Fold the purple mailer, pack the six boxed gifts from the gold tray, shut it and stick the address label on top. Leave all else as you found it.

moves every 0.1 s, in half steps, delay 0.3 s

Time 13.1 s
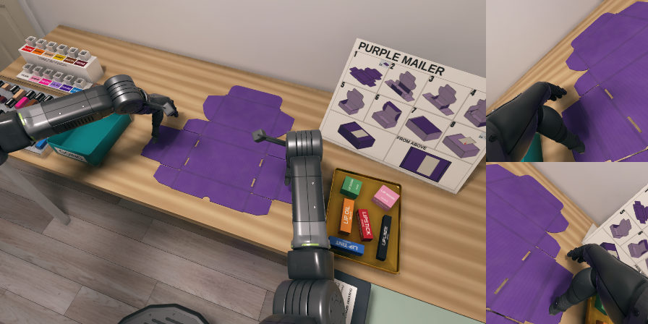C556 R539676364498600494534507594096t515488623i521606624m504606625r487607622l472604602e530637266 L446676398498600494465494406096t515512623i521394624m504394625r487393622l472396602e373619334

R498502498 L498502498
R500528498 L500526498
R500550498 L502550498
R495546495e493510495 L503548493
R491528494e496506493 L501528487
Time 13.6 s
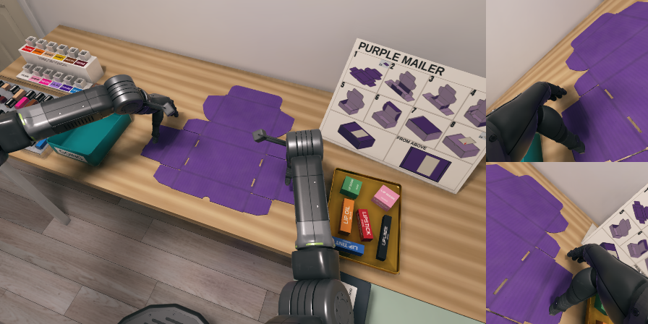C556 R539676364497600494534506594096t515488623i521606624m504606625r487607622l472604602e532635265 L446676398498600494465494406096t515512623i521394624m504394625r487393622l472396602e373619334

R485512489 L502510479
R476502483 L502500473
R476500474 L496500470e484502499
R479500470 L485500468e473500498
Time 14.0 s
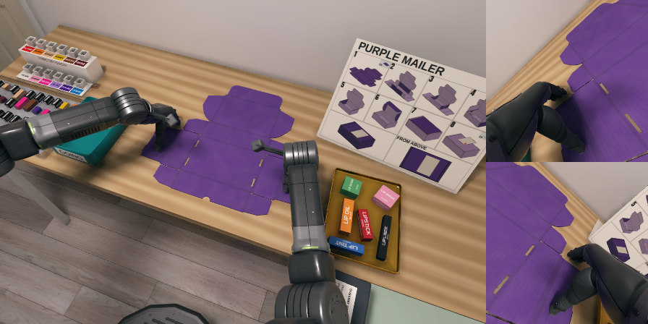C556 R539685363497600494534507594096t515488623i521606624m504606625r487607622l472604602e531638264 L447685397497600494465494406096t515512623i521394624m504394625r487393622l472396602e375623332

R476500462 L477500460e462504494
R471500451m500498501 L471500451e455506489
R465500442m500497501 L466500444m500502500e448506486
R464500438 L463500438e446506485
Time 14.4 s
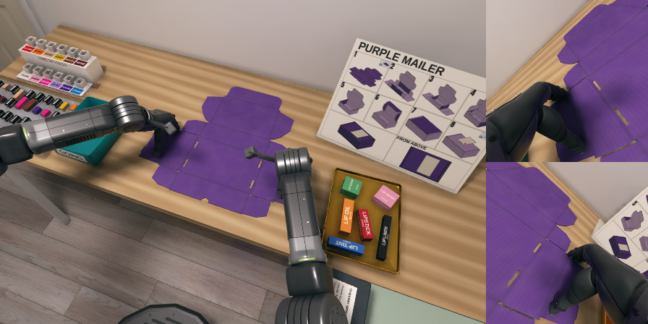C556 R534685359498600495534506594096t515488623i521606624m504608625r487607622l472604602e532641259 L446685391498600495465494406096t515512623i521394624m504393625r487393622l472396602e370624331

R462500436 L460500435498498500500m500503501e445506483
R460500435498500500500m501497500 L459500433e447504481
R460500435 L460500435e449500480
R462500436 L463500438
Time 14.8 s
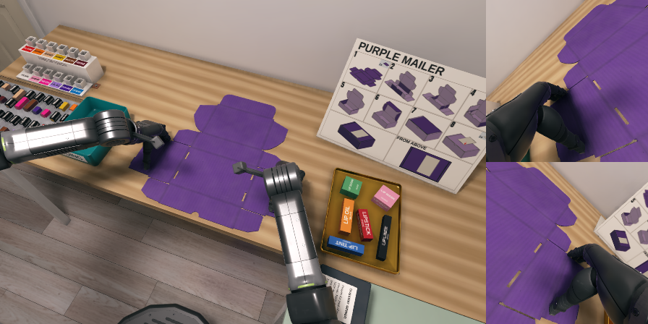C556 R528685347498600495534505594096t515488623i521606624m504608625r487607622l472604602e534645249 L440686380498600495465495406096t515512623i521394624m504393625r487393622l472396602e359625328

R465500442 L465500442
R469500449 L468500447
R475500458m500498501 L474500456
R481500467 L481500467
